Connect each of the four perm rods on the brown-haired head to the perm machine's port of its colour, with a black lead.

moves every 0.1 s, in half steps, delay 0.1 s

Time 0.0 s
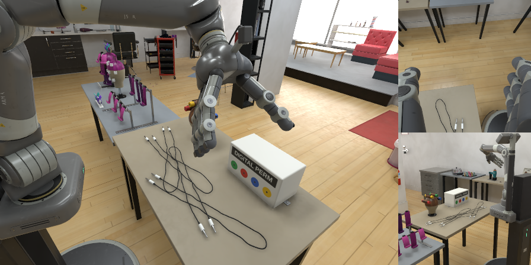C531 R526548336533566432409503459153t500408676i530590678m500590678r470590678e406507365

hold
Ri500503499r500503499
Ri500513494r500513494
Ri500520490r500520490
Ri500528483r500528483
Ri500522485r500522485
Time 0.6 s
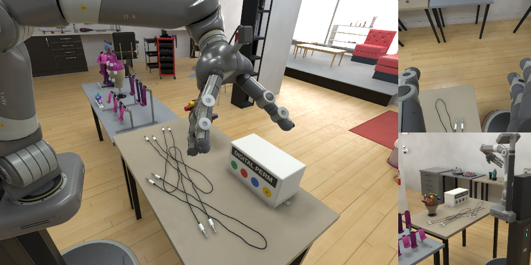C531 R526548336533566432409503459153t500408676i530605671m500590678r470605671e406507365

Ri500512491r500512491
Ri500506494r500506494
hold
Rt500501500m500499500
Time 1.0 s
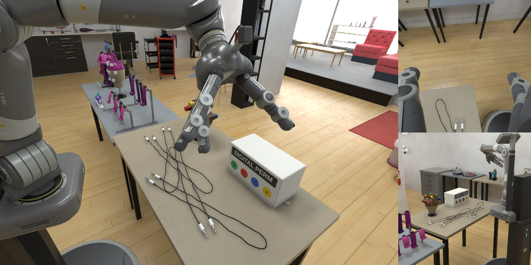C531 R526548336533566432409503459153t500407676i530621660m500590678r470621660e406507365

R494508515t500509500m500491500
R487518536t500512500m500488500
R479528560497492510500t500511500m500489500
R474538577494478525500t500509499m500490499
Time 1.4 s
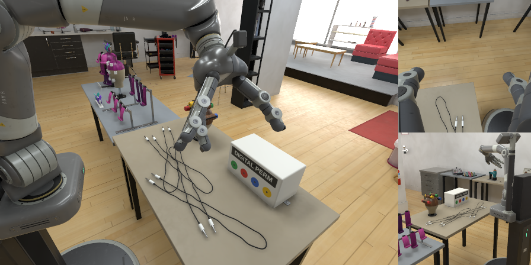C531 R524551341533566432409502458140t500417677i530619662m500580679r470619662e405507366

R470544584493466536500t500507499m500489499
R467546590492460543500t500507499m500489499
R467546590490456546500t500507500m500488500
R469546587493454547500t500507500m500487500
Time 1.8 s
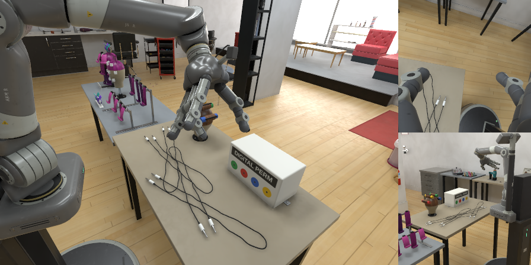C531 R517560360531570436427475437118t500426676i530619662m500567678r470619662e403506369

R469544583493452547500t500508500m500487500
R471540582492450545500t500509500m500488500
R472540579494450542500t500509500m500488497e516504499
R474540577494450542500t500509500m500488492e518506498
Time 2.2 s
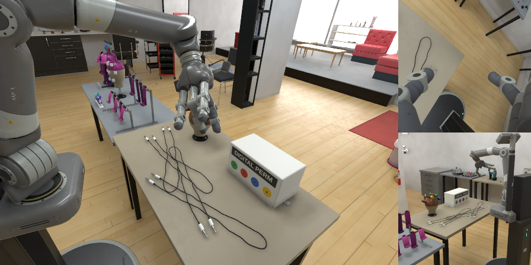C531 R510570379529576442468451419095t500434676i530619662m500552678r470619662e404506371

R475538570495450542500t500509500m500487487e520506502
R476536572495448540500t500510500m500487486
R474536570495446540500t500510500m500489490
R475536570497446539500t500510498m500490495
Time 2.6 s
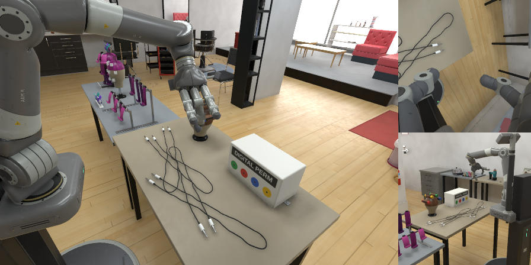C531 R504579395526582448518444419067t500444676i530619662m500534663r470619662e408507372

R477534569496446537500t500512491m500491498
R477534567497444535500t500512487
R476534565497444535500t500512484m500495500
R476534565497442533500t500511489m500495500e534512499
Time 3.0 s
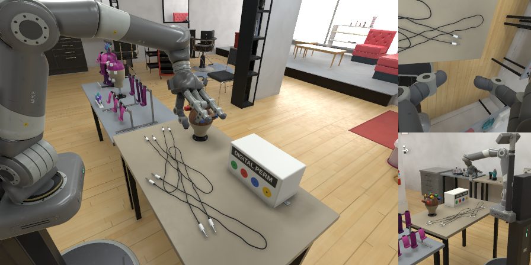C531 R499586410522587455564452439043t500459667i530619662m500525660r470619662e413509373

R478534565498442532500t500509494m500496500
R477534563500442532500t500507498m500497500
R478532565500440530500t500506500
R478532565499440528500t500505501
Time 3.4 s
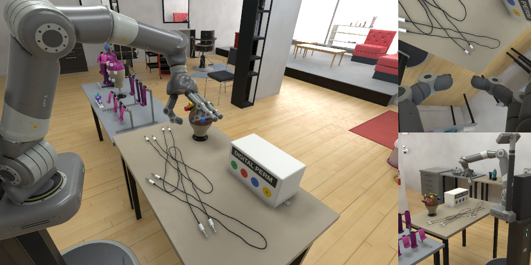C531 R494594425519591463593471476028t500470657i530619662m500520660r470619662e420512374

R478532565501440527500t500506501e537520504
R479532562503440527500t500505500e539522503
R479532562502438525500t500505500e536522507
R477532563502438523500t500503498i500504496m500494497r500504496e536522511
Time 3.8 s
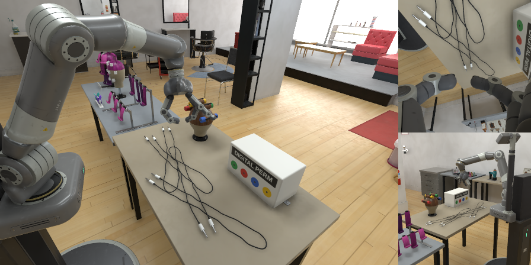C531 R489601439515594470597491522022t500475658i530619662m500520660r470619662e428516376

R477532563503438522500t500502500i500506495m500499500r500506495e538524512
R479532562503438520500t500503499i500504496m500495498r500504496e538526512
R477534563505436520500t500501500i500504497m500503501r500504497e537528515
R476534565505436520500i500503497r500503497e536530517
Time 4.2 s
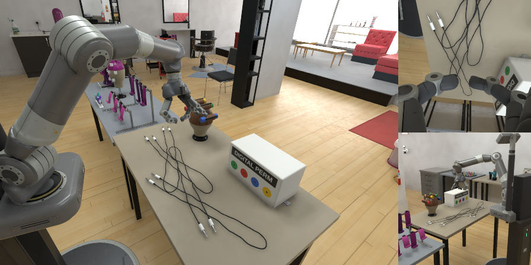C531 R484609453512597478576506565015t500478658i530622659m500516659r470622659e437522379

R478532565506436517500e534532520
R478534565507436514500e534532520
R478534565506436513500e533534522
R476534565506436513500e532536525
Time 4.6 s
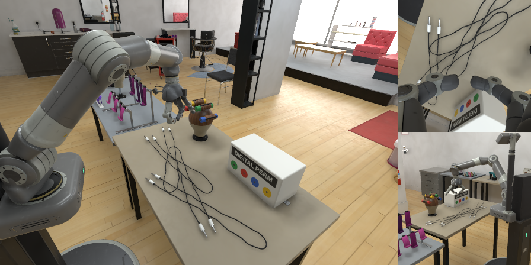C531 R478616468508599486534510593018t500479657i530624657m500520660r470624657e445529384

R476534565508436512500e530538526
R476534565508434510500e529538528
R477536567509434507500
R475538570511436507500
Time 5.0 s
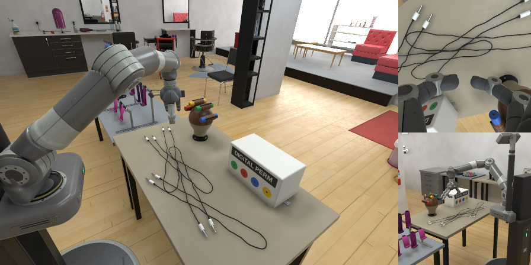C531 R473624483504600494484507599018t500479657i530625657m500520660r470625657e451537390

R474538570511436507500
R474536572510434505500e520546540
R473540575511434502500e519550542
R472542577513434502500e516550545
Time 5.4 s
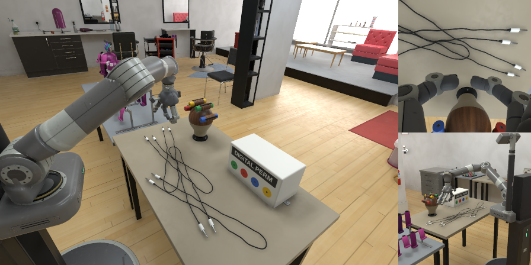C531 R468631497501600501443500582018t500479657i530625657m500520660r470625657e456546399

R472540579513434500500e509548550
R471542582513436500500e504550554
R469546587514436497500e500554555
R469546589516438497500e497556558
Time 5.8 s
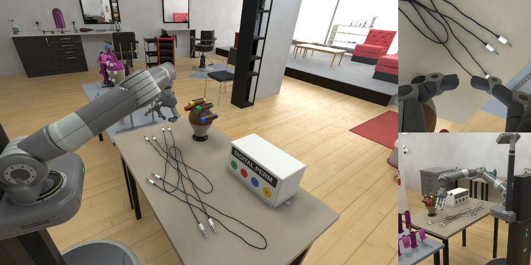C531 R460642517496599510408493539018t500479657i530625657m500520660r470625657e458558411

R469546587515442495500e491554558
R471546582513446495500e484552558
R475540570511462496500e483546555
R481532555508482497500e481532543
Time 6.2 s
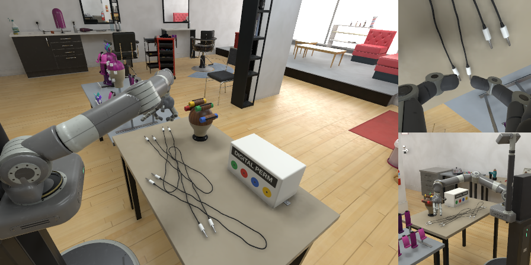C531 R453652536493598517400494496018t500479657i530625657m500520660r470625657e455570425

R488520532e488520525
R496506512
hold
hold
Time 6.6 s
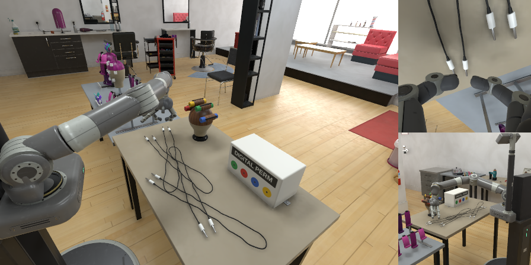C531 R451656542493598518401495491018t500479657i530625657m500520660r470625657e452575432

R500504500
R498520501
R496540501
R496556501500502500500
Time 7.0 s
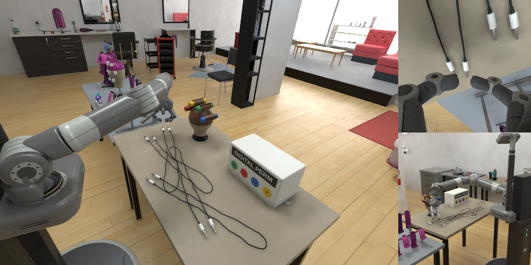C531 R451658542493598519400495492018t500479657i530625657m500520660r470625657e452576432

R496562499
R496558499500502500500e505532502
R498546501e505530502
R498536501
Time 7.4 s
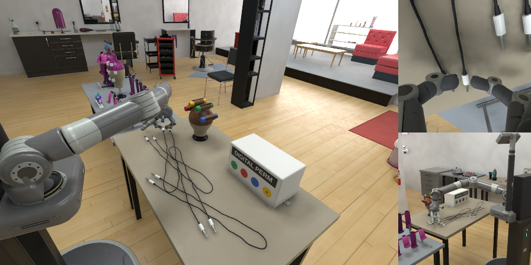C531 R450670542493598518400495493018t500479657i530625657m500520660r470625657e453582433

R500528500
R499522498
R500516500
R500512500
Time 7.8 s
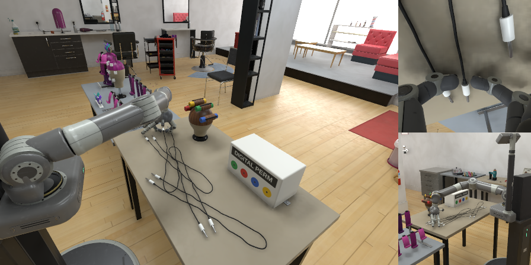C531 R450677542493598519400494493018t500479657i530625657m500520660r470625657e453586434

R500508500
R500506500t500499501
hold
hold
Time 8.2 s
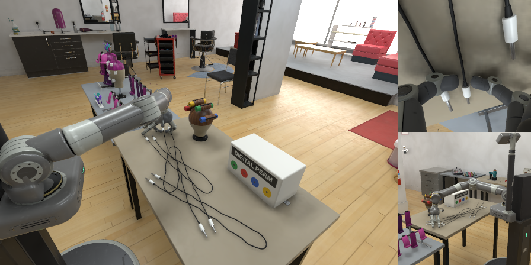C531 R450678542494598519400495493018t500479657i530625657m500520660r470625657e453587434

Rt500504501m500496500
hold
Rt500504501m500496501
R497506499t500504501m500496501
Rm500495500
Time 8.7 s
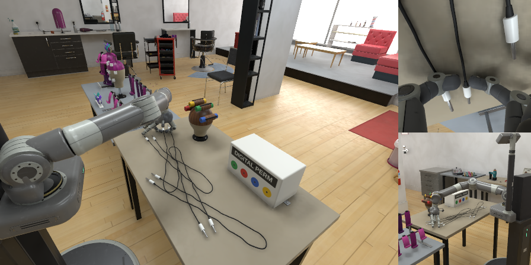C531 R450678543494598519400495493012t500481657i530625657m500517660r470625657e453586434

Rt500503501m500495500
Rt500503500m500495499
Rt500503500m500495500
Rt500504500m500495500
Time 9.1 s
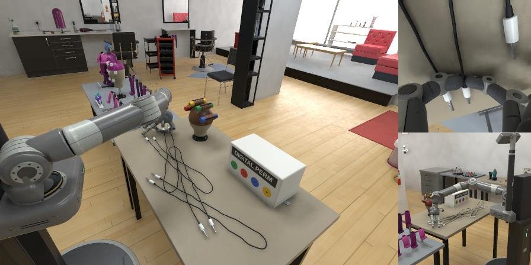C531 R450678542494598519400495493003t500485658i530625657m500511660r470625657e453586434

Rm500501500
Rt500499500m500499499
Rt500502499i500498502m500494497r500498502
R497502499t500502499i500496504r500496504
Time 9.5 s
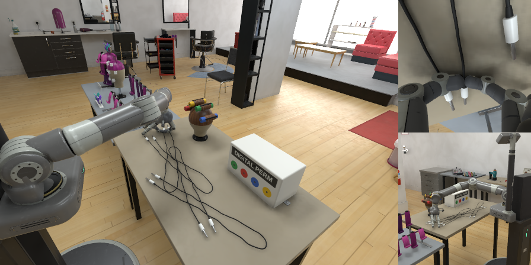C531 R450678542494598519400495493000t500487658i530625657m500510660r470625657e453586434

R497492499i500495505r500495505
R498478501i500496503r500496503
R500464500i500499501r500499501
R500456500i500499501r500499501
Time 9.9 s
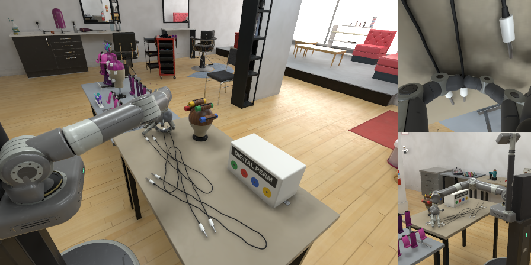C531 R450677542494598519400495493000t500486658i530621660m500508660r470621660e453585434

R499452498i500497503r500497503e500478494
R500460500i500498501r500498501e499484496
Re497492499
R500498500i500499500r500499500
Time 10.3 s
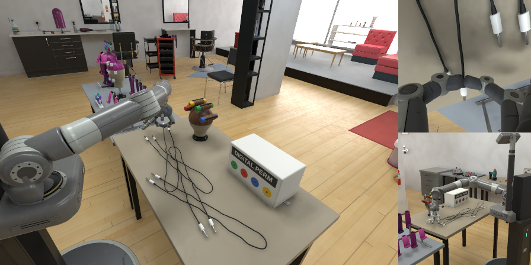C531 R450667542493598519400495493000t500486658i530617663m500508660r470618663e453580432

Ri500496503r500496503
hold
R506494487
R516486467
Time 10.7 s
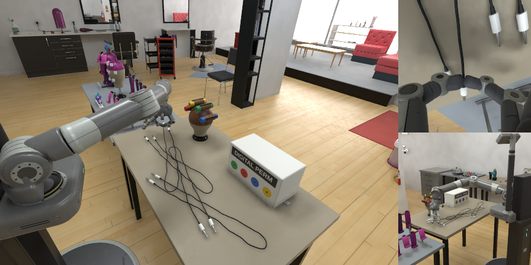C531 R450667542493598519400495493000t500486658i530615665m500508660r470615665e453580433

R531476443499504498500
R540474425501510497500e540466427
R544474413501514496500e541462412
R546474408500516494500e533456410
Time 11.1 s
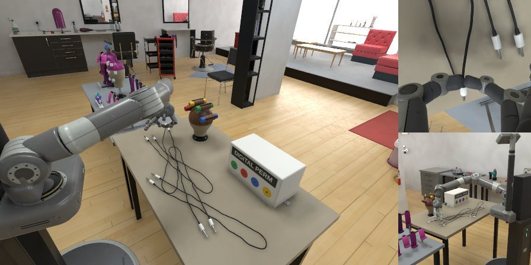C531 R456662531496598519400496497000t500486658i530614666m500508660r470614666e459574421

R548474405501518491500e524450409
R548476405502520489500e515448410
R548478405504522488500i500501499r500501499e508450413
R548482407504524486500i500502499r500502499e502452413
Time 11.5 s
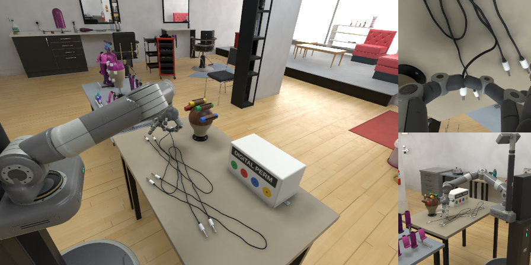C531 R467657511505598521401503511000t500486658i530614666m500508660r470614666e465563401

R550486405504524486500i500502498r500502498e496456415
R550490405506524487500i500502499r500502499e491458414
R550492405507524489500i500501499r500501499e488462415
R550496405507524489500i500501499r500501499e486468416
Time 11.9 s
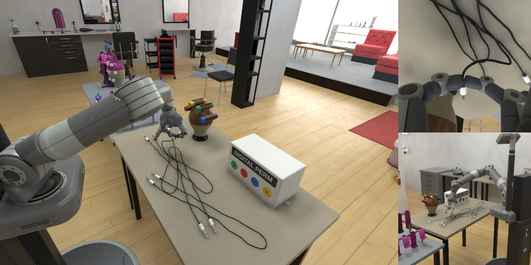C531 R478654490520595524405512529000t500486658i530616664m500508660r470616664e464553381

R550498405507524491500i500502499m500495497r500501499e485476419
R551500404508524493500i500501499r500501499e484482417
R551500404508524497500e482488417
R551502404506522500500e482496417
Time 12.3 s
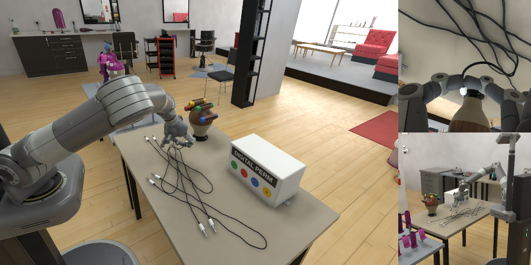C531 R489653469530592525413516547000t500486658i530618663m500508660r470617663e461548362

R552502406506522504500i500499500r500499500
R555502407506522506500i500498501r500498501
R555504407507522508500i500498502r500498502e482514424
R557506408506522511500e485522427
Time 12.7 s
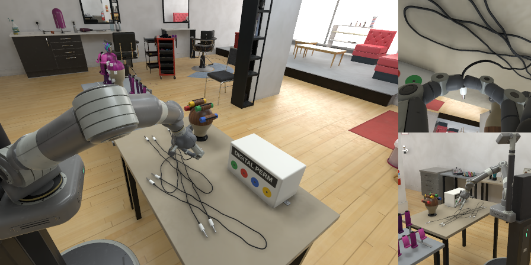C531 R501653448532591525422511562000t500486658i530616664m500508660r470616664e457547344

R562506409505522513500i500498501r500498501e487524439
R565508414503522514500i500498501r500498501e491526448
R569510417502520512500t500503498m500494497
R572514420504518511500t500504498i500498501m500493496r500498501
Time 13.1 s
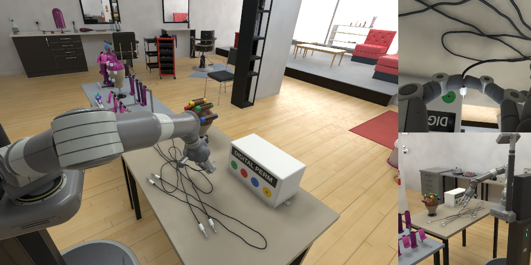C531 R514655428528593524433501574000t500486658i530613666m500508660r470613666e454553330

R577516423503518509500i500497502r500497502
R581522430503518509500t500505497i500496503m500492495r500496503e513542483
R585528447503516508500i500495503m500491495r500495503e524550496
R586534466501514504500t500506497i500495503r500495503e532550514
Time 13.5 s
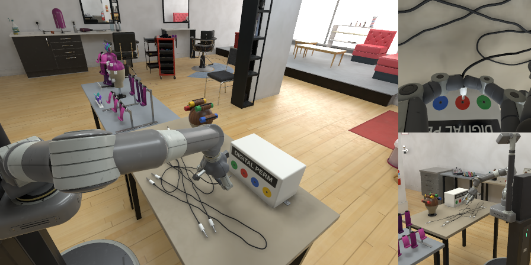C531 R531658411523595523444494583000t500486658i530611667m500508660r470611667e455561324

R576530488501512502500i500495503m500490494r500495503
R560522509m500489494
R539512514t500507496i500499501m500488493r500499501
R514504510
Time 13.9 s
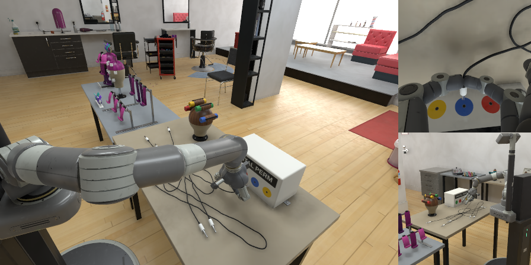C531 R548665407522595522451491587000t500487658i530605671m500508660r470605671e462570329

Rt500508496i500499501m500487492r500499501
Rt500508495i500495503m500486491r500495503
Ri500493503r500493503
R500500500t500508495i500494503r500494503
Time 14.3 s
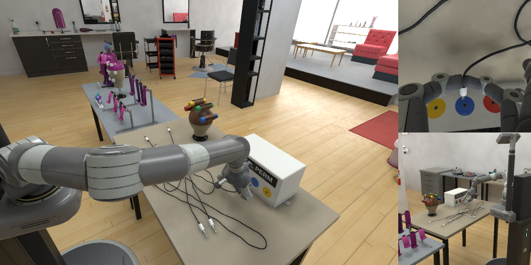C531 R550665409522595522451491587000t500487658i530604672m500507660r470604672e463571331

R505498502500498500500i500495502r500494503
R513496508500494500500i500496502
R517496511500494500500
R511498509r500498501
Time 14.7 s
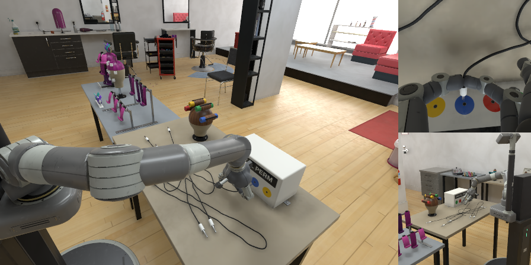C531 R551665409522595522449492586000t500487658i530597675m500507660r470596676e464572332

R510500505
R508500506
R508500506
R508500506
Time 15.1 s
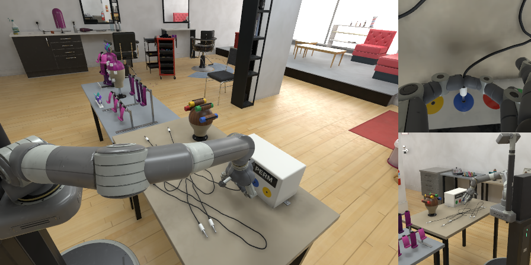C531 R553665411522595523448491585000t500487658i530595676m500507660r470595676e466573334

R511500507i500499500
R511500507
R508500506500498500500
hold
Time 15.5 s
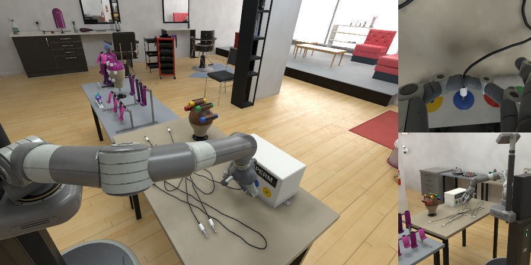C531 R556665412522595523448491585000t500487658i530594676m500507660r470595676e467574337

hold
hold
R506498504
R509498507
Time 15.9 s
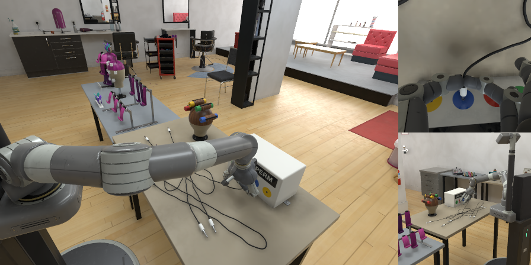C531 R556665413521595523448491585000t500487658i530594676m500507660r470595676e467574337

R510498509t500509495m500485491
R512496511t500511493m500482488
R511498509t500513492m500479486
R511498509t500514491m500477484
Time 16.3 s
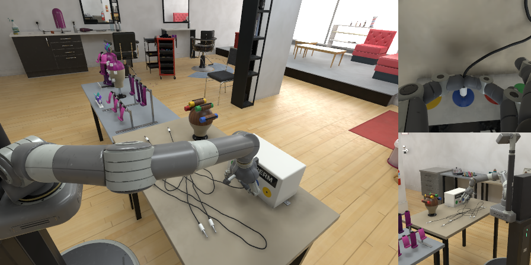C531 R558665414521595523448491585000t500487657i530594676m500507660r470595676e468574339

R515498512t500516490m500475482
R515498514t500518488m500472479
R515498512
R512498511
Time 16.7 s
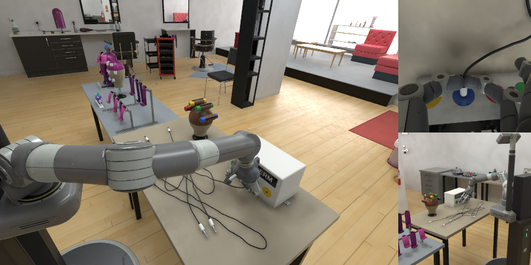C531 R559665415521595523448491585000t500487657i530594676m500507660r470595676e469575340

hold
hold
R510498511502484499500e506518504
R515498512502472499500e509526507
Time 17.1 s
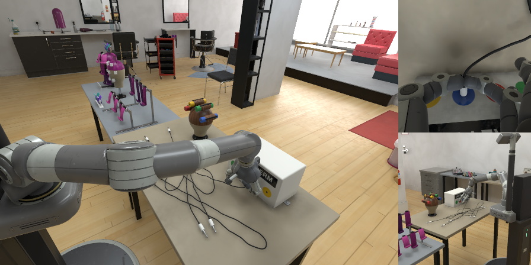C531 R559665415521595523447491584000t500487658i530594676m500507660r470595676e469575341

R517498513500478500500
R515498514
R513496514
hold
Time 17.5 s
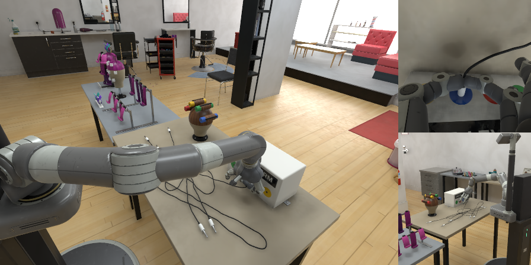C531 R560665415517595525437491577000t500487658i530594676m500507660r470595676e470579342

hold
R507496508
R501496504
R499496503
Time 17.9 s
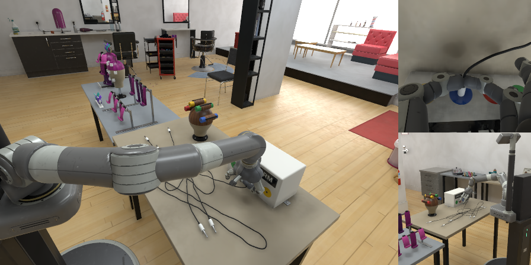C531 R560665415518595525437491577000t500487658i530594676m500507660r470595676e470579342

R496496501
hold
R497498503t500519487m500472478
hold
hold
